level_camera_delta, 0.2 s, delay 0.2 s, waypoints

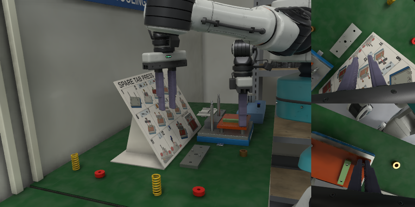R 291 294 931, 0 100 -1, -19 -1 -98, 7. L 25 193 829, 0 100 0, -89 0 -45, 26. Base. Camera 370, -1 22 98, 100 6 0

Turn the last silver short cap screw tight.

R500499500500602499493 B500500500
